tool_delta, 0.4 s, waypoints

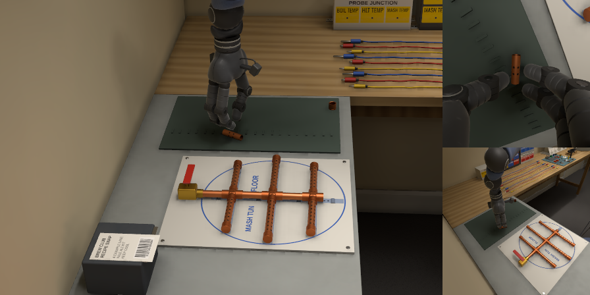R -18 849 1540, 0 100 0, -62 0 -79, 18, tips 0 -21 176, 15 19 178, -15 20 178. Base. Camera 913, -3 52 85, 100 5 0

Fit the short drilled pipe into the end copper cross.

R502500534500500498501t500499500i500501500m500499500 B500500500
